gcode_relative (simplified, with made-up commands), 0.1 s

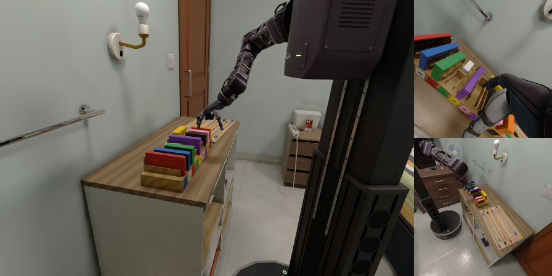R 301 -304 948, 0 -1 -100, 96 -29 0, 81, tips 13 -11 103, 20 89 104, 5 90 105, -8 34 56, -18 33 50. Base. Camera 363 558 1214, -5 -94 -34, -100 5 3

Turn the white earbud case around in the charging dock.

G91 G1 X20.6 Y4.5 Z-2.1 A0.0 B0.0 C0.5 S80.6
M100 (thumb) 0.1 1.7 0.9
M100 (index) -0.1 -2.0 1.0
M100 (middle) 0.4 -2.0 0.0
